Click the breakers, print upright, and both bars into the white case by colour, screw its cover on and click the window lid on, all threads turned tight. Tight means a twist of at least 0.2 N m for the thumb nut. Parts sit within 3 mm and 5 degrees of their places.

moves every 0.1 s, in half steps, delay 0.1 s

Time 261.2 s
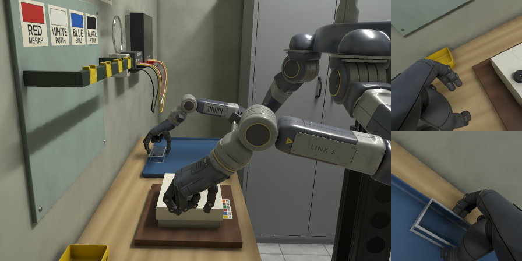C515 R464612577494600500400494502060t515508624i524583625m506583625r490541566l479539560e569578590 L501584408500597526600500499044t515483624i523424625m506424625r490460566l479461560e601551375

Rt500504500i500495500m500499500
Ri500498500m500498499
Rt501513499i499495500m500494499r500500497l500500498
Rt502521498i499491499m500490498l501500497
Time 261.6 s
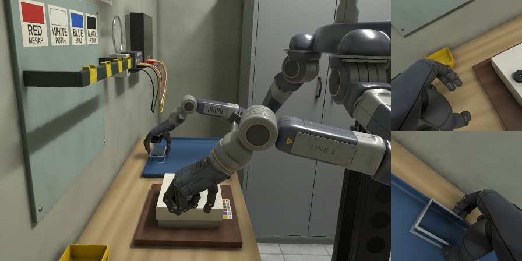C515 R464612577494600500400494502056t515510624i524580625m506581625r490541566l479539560e569578590 L501584408500597526600500499044t515483624i523424625m506424625r490460566l479461560e601551375

Rt502522497i499489499m500489498r500500497
Rt502522496i499487498m500488497r500500497l501501497
R500496500r500500497
R502490499r500500497l500500498
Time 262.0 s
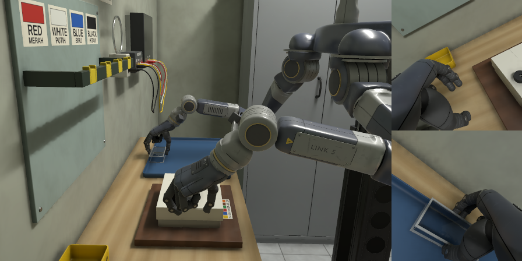C515 R464612577494600500400494502053t515513624i524580626m506581625r490540563l479539556e569578590 L501584408500597526600500499044t515483624i523424625m506424625r490460566l479461560e601551375

R504468498r500500497l500500498
R506446493
R511426471r500501497l500501498
R516418447e479482507
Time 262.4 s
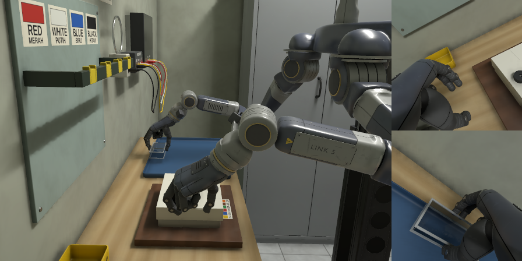C515 R464606576494600500400494502053t515512624i524579625m506580625r490540559l479540553e568577591 L501584409500597526600500499044t515483624i523424625m506424625r490460566l479461560e601551375

R525434422e480488498
R533454401500500500500t501523497r500501499l500501499e478498485
R537470390e476504475
R537478388e472504471
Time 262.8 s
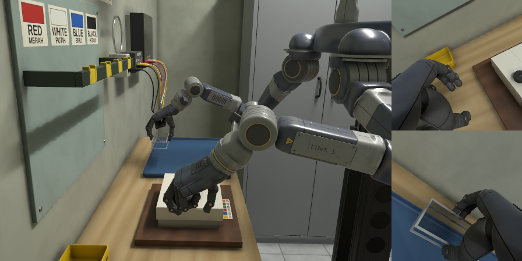C515 R469591560494600500400494502053t515512624i524579625m506580625r490541557l478541552e563575590 L501584408500597526600500499044t515483624i523424625m506424625r490460566l479461560e601551375

R537478390499500507500m499489498r499501499l500501499e478510468
R539480389496500517500e491518465
R543482392489500535500e528540459
R544482396482498549500e567560453
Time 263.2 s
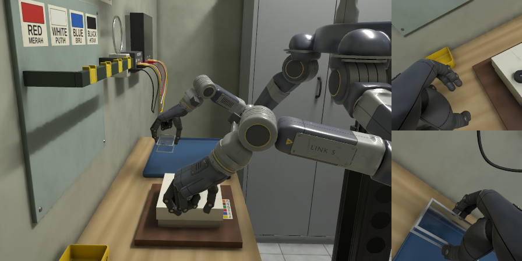C515 R477587534487599499401487502053t515512624i524579625m506580625r490542556l478542551e559577583 L501585408500597526600500499044t515483624i523424625m506424625r490460566l479461560e601551375

R545482398477498552500e587564445
R542480397472498547500e585554439
R539478394477496527500e529528452
R536480393485494505500e459498466
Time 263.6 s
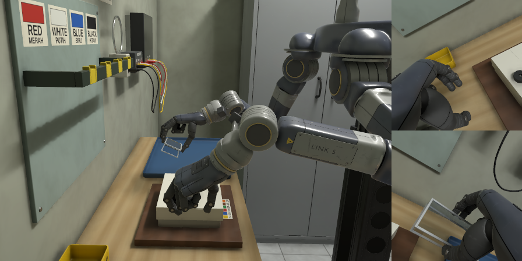C515 R485582510453587483412453507053t515512624i524579625m506580625r489543556l478542551e576590571 L501584408500597526600500498044t515483624i523424625m506424625r490460566l479461560e601551375

R531480395493496488500e404472465
R527480397499496477500e378454446
R526480399510498463500e368434416
R526480404521498454500e375414388
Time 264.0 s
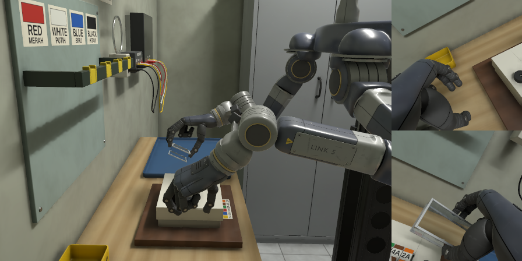C515 R492578486458588476409459507053t515512624i524579625m506579625r489543556l478542551e558585561 L501585408500597526600500499044t515483624i523424625m506424625r490460566l479461560e601551375

R527494406529498451500
R524518414530498454500
R519532444523498468500
R510538478511498484500
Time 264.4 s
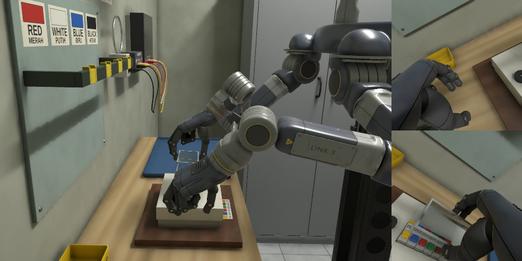C515 R498579466493600495400493502053t515512624i524579625m506579625r489543556l478542551e538568536 L501585408500597526600500499044t515483624i523424625m506424625r490460566l479461560e601551375

R504528498503500497500
R502510504500500500500
hold
hold
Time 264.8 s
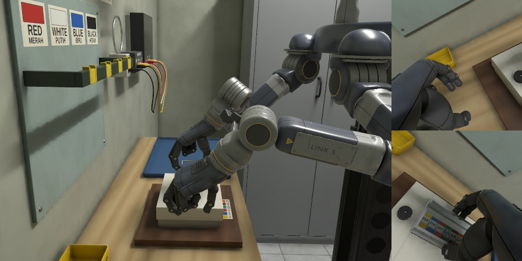C515 R499584463500600500400500502053t515512624i524579625m506580625r489543556l478542551e539567532 L501584409500597526600500499044t515483624i523424625m506424625r490460566l479461560e601551375

hold
hold
R503504503501500506500
R504510505500500511500
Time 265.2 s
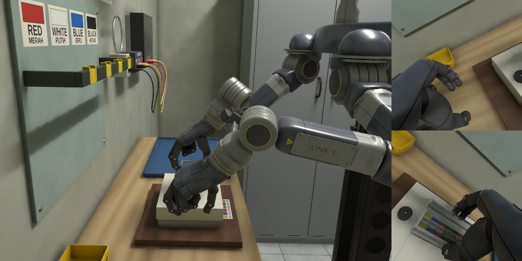C515 R499584462500600500400500501053t515512624i524579625m506580625r489543556l478542551e539567532 L501585408500597526600500499044t515483624i523424625m506424625r490460566l479461560e601551375

R504516505499500507500
R503518503
R501518502
R501518502
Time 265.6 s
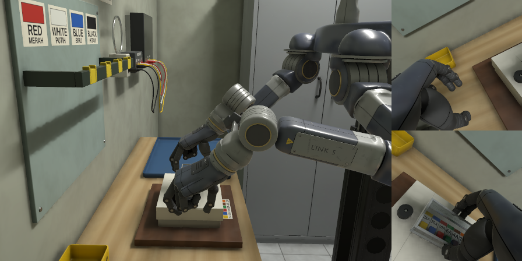C515 R499588463495600500400495501053t515512624i524579625m506580625r489543556l478542551e540570534 L501584408500597526600500499044t515483624i523424625m506424625r490460566l479461560e601551375

R502516504
R502512504
R503510503
R503508501
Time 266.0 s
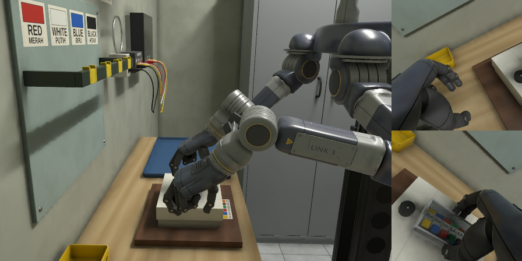C515 R499592463495600500400495501053t515512624i524579625m506580625r489543556l478542551e542571535 L501585408500597526600500499044t515483624i523424625m506424625r490460566l479461560e601551375

R501504502
R503502501
R503502503
hold
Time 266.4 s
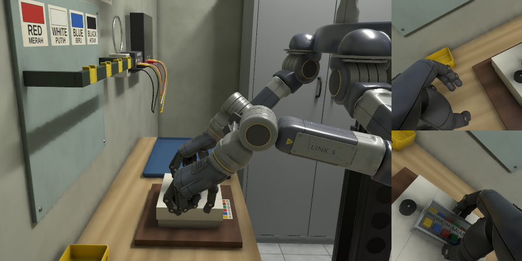C515 R499593463495600500400495501053t515512624i524579625m506580625r489543556l478542551e542572535 L501584408500597526600500499044t515483624i523424625m506424625r490460566l479461560e601551375

hold
R502510504
R502520506e501502508
R502524506
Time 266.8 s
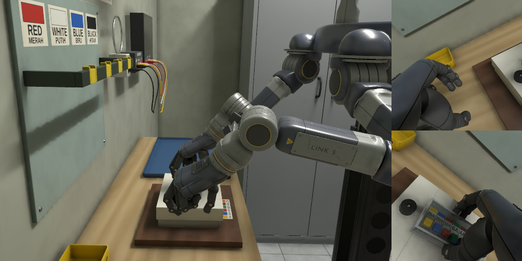C515 R499593463495600499400495501053t515512624i524579625m506579625r489543556l478542551e542572535 L501584408500597526600500499044t515483624i523424625m506424625r490460566l479461560e601551375

R502528506
hold
R502524506
R502516504
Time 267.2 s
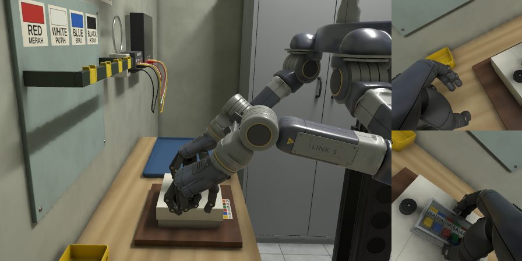C515 R499594463494600499400494501053t515512624i524579625m506579625r489543556l478542551e542572536 L501584408500597526600500499044t515483624i523424625m506424625r490460566l479461560e601551375

R503506503
R503498501502500499500
R503490501
R503490501
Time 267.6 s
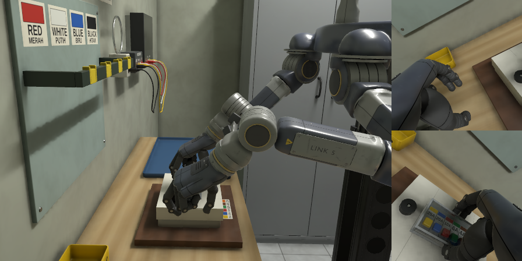C515 R499593463495600500400495501053t515511624i524579625m506579625r489543556l478542551e542571535 L501585408500597526600500498044t515483624i523424625m506424625r490460566l479461560e601551375

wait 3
Rt501518498i499491499m500492498
R503494501t500506500i500497500m500497500
Rt500499500i500501500m500501500
R503492503t500498500i500502500m500502500
R503476503t500497500i500503500m500503500
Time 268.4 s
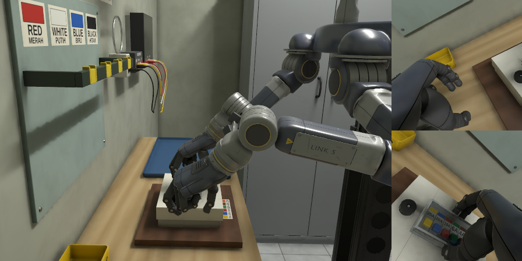C515 R499593463495600500400495501055t514510625i524580625m506580626r489543556l478542551e542571535 L501584408500597526600500499044t515483624i523424625m506424625r490460566l479461560e601551375

R503460503500500500500t500496500i500504500m500504500
R505444507497500503500t500490500i500512500m500512500r500500503l501498503
R512434517494500507500t500487500i500514500m500515500r500499504l501497504
R527440536491500510500i500512500r500498507l500499504
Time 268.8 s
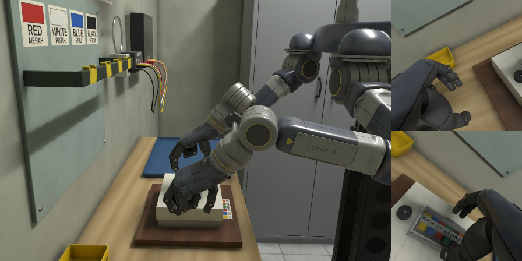C515 R500584463494600499400494501066t515505625i524586626m506586626r490542557l478542551e540569534 L501584408500597526600500499044t515483624i523424625m506424625r490460566l479461560e601551375

R544450555487500516500r500499504l501498503e506518543
R554468570485500520500t501499500r500501503l501498503
R559482577483500521500r500500502l501499503
R563490580483500521500r500500502
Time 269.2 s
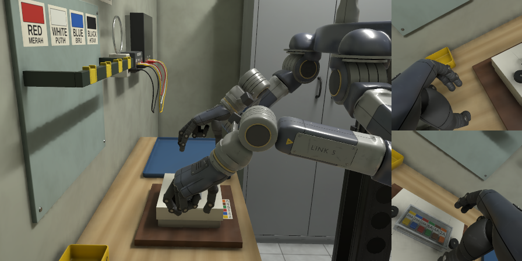C515 R507573473482598490402482502089t515495625i524598625m506598626r490541563l479539556e542573543 L501585408500597526600500498044t515483624i523424625m506424625r490460566l479461560e601551375

R563492580485500520500e568552575
R559492577486500519500r500500502l500500501e580548574
R558492573487500516500l500500501e610554563
R550494561490500513500r500499501e625550542
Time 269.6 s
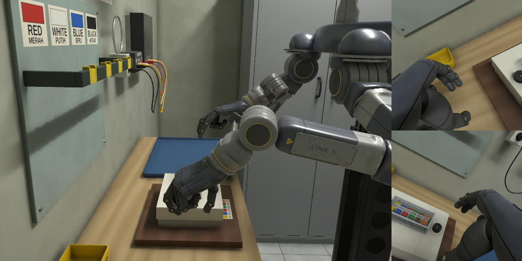C515 R520571490467592477406467505089t515495625i524598625m506598626r490541565l479539558e557584559 L501584408500597526600500498044t515483624i523424625m506424625r490460566l479461560e601551375

R537494545492500508500e600532529
R519496524495500504500e551512517
R506498508e516504506
hold
